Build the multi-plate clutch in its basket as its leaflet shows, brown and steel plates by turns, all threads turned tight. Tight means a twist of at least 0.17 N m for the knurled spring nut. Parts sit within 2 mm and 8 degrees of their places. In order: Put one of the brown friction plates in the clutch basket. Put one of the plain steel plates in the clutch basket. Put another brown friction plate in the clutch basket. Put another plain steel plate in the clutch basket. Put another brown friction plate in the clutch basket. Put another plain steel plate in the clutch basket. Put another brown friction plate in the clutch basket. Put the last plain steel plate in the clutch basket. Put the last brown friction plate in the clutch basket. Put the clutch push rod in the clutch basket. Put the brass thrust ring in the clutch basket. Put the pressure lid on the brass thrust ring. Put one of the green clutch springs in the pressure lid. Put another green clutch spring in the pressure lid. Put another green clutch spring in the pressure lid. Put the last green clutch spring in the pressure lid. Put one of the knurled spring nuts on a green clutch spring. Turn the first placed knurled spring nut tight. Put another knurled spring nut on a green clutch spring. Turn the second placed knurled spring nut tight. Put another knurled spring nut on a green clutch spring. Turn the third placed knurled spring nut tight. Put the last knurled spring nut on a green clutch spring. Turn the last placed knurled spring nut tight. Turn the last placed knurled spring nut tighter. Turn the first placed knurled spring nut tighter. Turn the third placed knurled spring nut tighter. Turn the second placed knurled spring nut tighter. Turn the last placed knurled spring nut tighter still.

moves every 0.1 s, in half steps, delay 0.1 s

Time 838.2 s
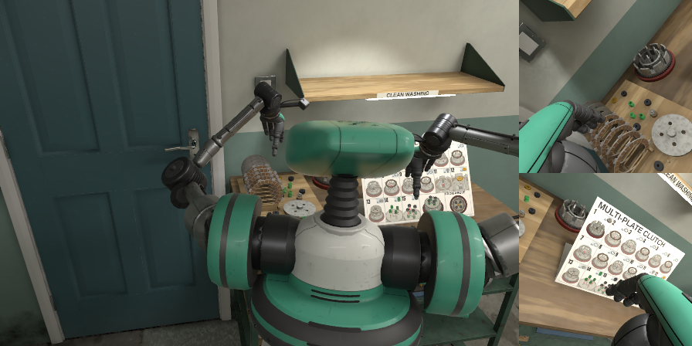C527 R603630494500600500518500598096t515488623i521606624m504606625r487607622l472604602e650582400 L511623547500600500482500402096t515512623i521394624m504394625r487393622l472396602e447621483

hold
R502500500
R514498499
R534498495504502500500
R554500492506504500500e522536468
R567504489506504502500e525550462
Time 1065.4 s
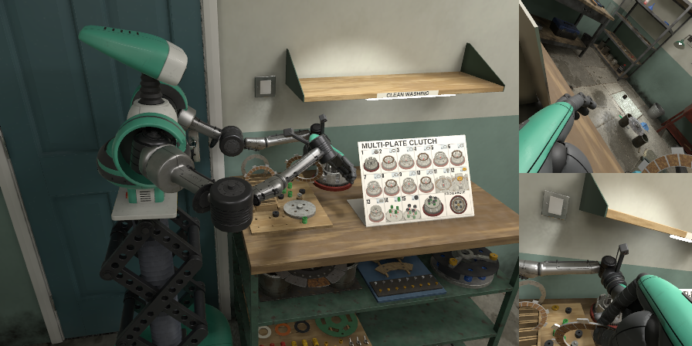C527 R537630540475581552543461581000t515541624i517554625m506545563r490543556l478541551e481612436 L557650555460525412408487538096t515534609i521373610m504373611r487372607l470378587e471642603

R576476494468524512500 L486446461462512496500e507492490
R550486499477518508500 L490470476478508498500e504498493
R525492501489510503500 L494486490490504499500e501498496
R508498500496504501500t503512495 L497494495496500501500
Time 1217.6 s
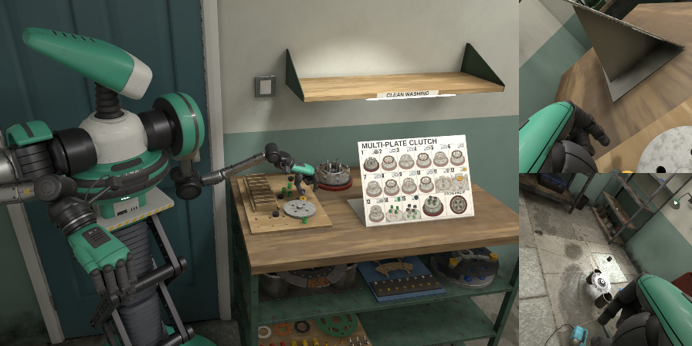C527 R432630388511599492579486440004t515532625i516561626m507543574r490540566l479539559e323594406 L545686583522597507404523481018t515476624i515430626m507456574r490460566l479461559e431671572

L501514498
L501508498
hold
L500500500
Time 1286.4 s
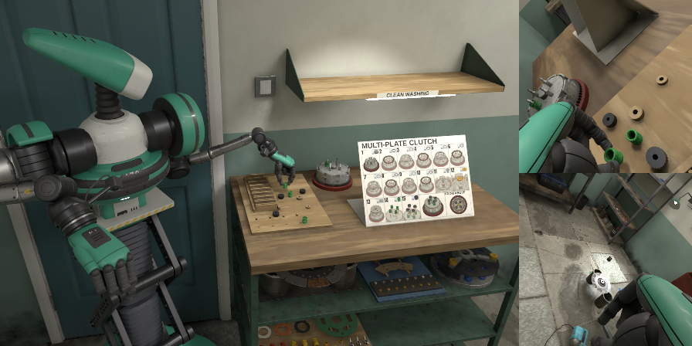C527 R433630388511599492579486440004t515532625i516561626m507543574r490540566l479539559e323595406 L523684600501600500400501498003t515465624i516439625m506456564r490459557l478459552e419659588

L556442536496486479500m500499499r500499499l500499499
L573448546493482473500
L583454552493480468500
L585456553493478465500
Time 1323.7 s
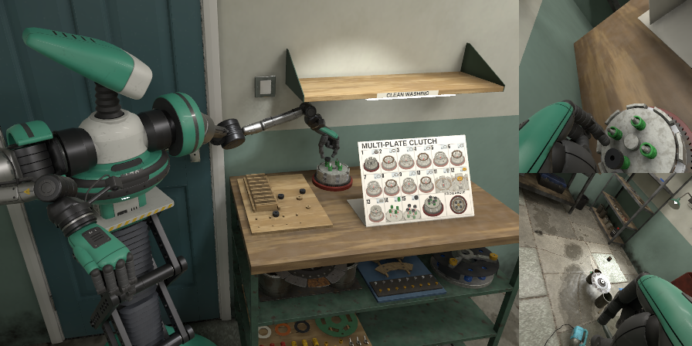C527 R433630388511599492579486440004t515532625i516561626m507543574r490540566l479539559e323594406 L570670633497600494407495464022t516479625i515428625m507455565r490459558l478458553e470635602

L491490483490408508500m500501507r500500503
L491490483493408508500t499501500m500500504r500500502l500500502
L492492481493410508500m500499503r500500502l500500502
L491496483492410509500r500500502e544474482
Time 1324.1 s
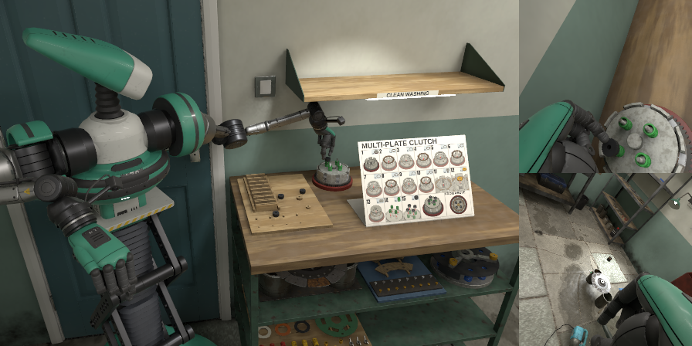C527 R433630388511599492579486440004t515532625i516561626m507543574r490540566l479539559e323594406 L568668629497599486448487415026t515482625i515425625m507457573r490460563l478460558e472634601

L490496482490410508500r500500502e551466481
L490496485492416509500r500500502l501501501
L493496489494446506500
L498498496498478503500
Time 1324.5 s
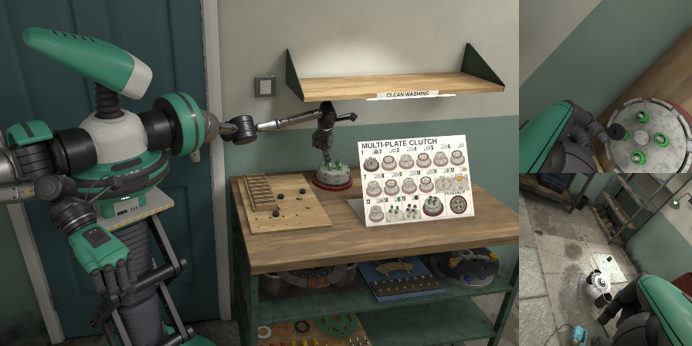C527 R433630388511599492579486440004t515532625i516561626m507543574r490540566l479539559e323594406 L566667625502598480506480402026t515482625i515425625m507456574r490460566l479461560e482629597

hold
hold
L498508499
L498514499497502501500
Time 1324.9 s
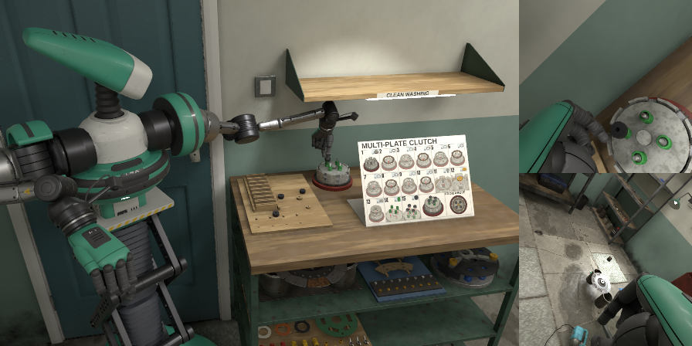C527 R433630388511599492579486440004t515532625i516561626m507543574r490540566l479539559e323594406 L566667625502598480511480403026t515482625i515425625m507456574r490460566l479461560e484628596

L503518502
L509514508
L510508515
L509502520
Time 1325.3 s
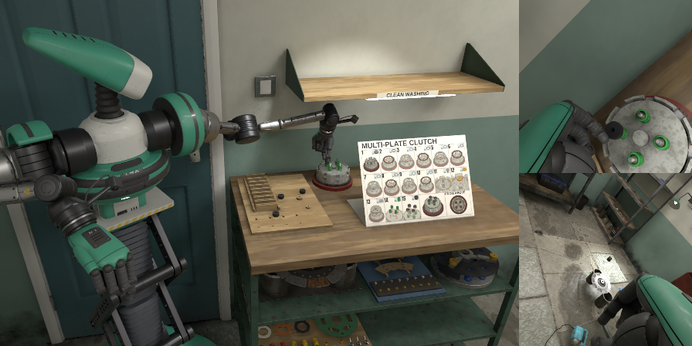C527 R432630388511599492579486440004t515532625i516561626m507543574r490540566l479539559e323594406 L567670626501598479510479403026t515482625i515426625m507456574r490460566l479461560e484628595

L515500518
L521500515i501497501
L525502508i501499500
L525500501i502502500
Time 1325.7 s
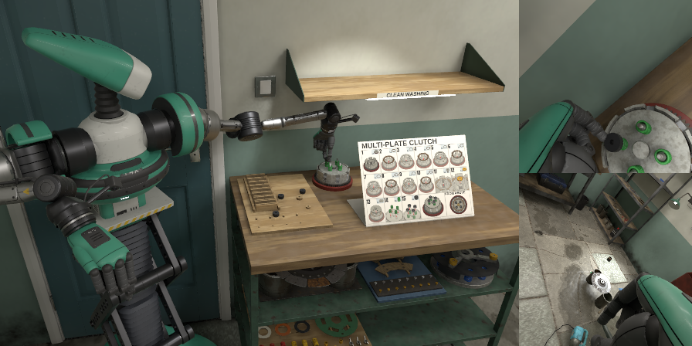C527 R432630388511599492579486440004t515532625i516561626m507543574r490540566l479539559e323594406 L569671630501598479511479403028t515482625i514422626m507456574r490460566l479461560e487624594

L525498494
L522498490i502505500
L516498484i501507500
L512498479
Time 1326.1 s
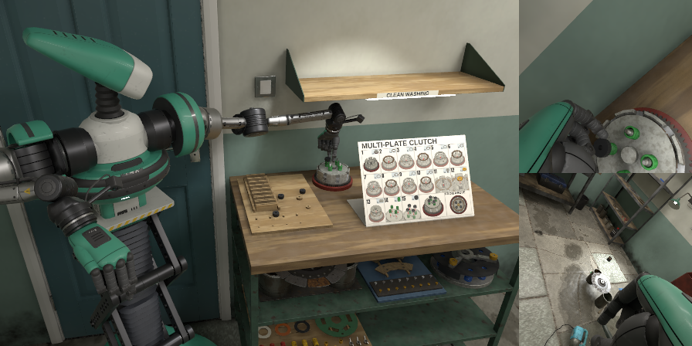C527 R433630388511599492579486440004t515532625i516561626m507543574r490540566l479539559e323594406 L573671629501598479510479403029t515482625i515420626m507456574r490460566l479461560e492619590

L510492483i500507499
L509484489i499506499
L500480496i499502499
L488484500i499498500
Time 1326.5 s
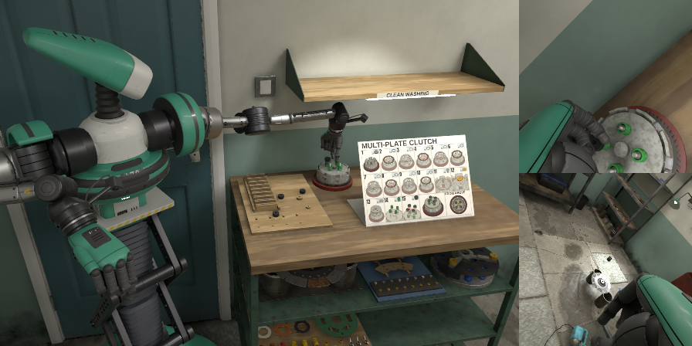C527 R433630388511599492579486440004t515532625i516561626m507543574r490540566l479539559e323594406 L576669626502598479510479403025t515482625i516428625m507456574r490460566l479461560e494618589

L468492499
L449498500i500497501
L453506500
L470514496i500499500
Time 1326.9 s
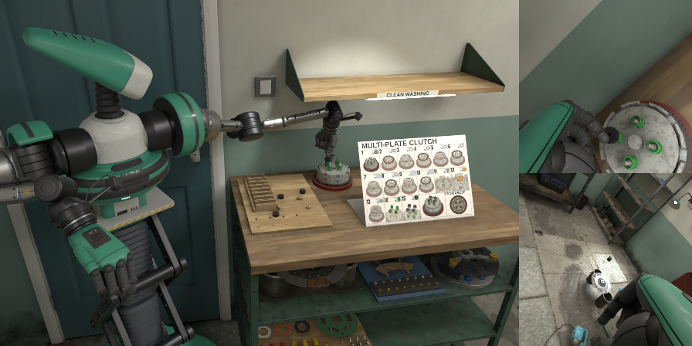C527 R433630388511599492579486440004t515532625i516561626m507543574r490540566l479539559e323594406 L569667626502598479510479403027t515482625i515425626m507456574r490460566l479461560e488624593

L492518498
L506516506
L511508513
L508504519
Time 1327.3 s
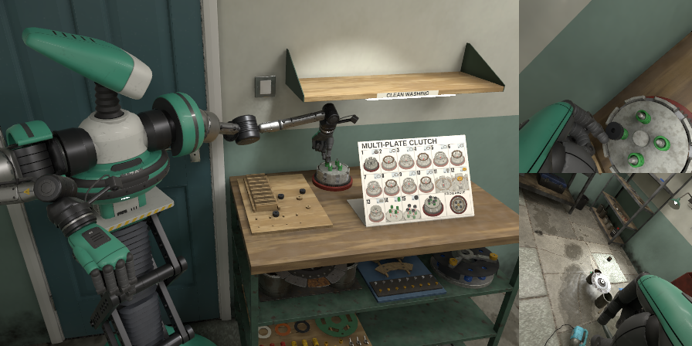C527 R432630388511599492579486440004t515532625i516561626m507543574r490540566l479539559e323594406 L567670626502598479510479403026t515482625i514427625m507456574r490460566l479461560e485628595

L514504520
L521502515i501497501
L525502508i501498501
L527500502i502501500
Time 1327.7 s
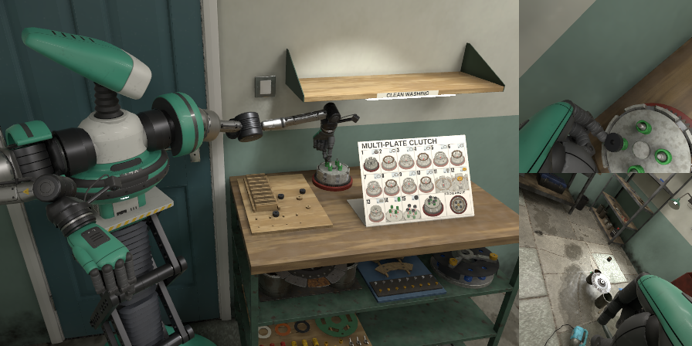C527 R432630388511599492579486440004t515532625i516561626m507543574r490540566l479539559e323594406 L569671630501598479511479403028t515482625i514422626m507456574r490460566l479461560e487625593

L525500494
L521498489i502505500
L515498483
L511496481i500507499e507488497
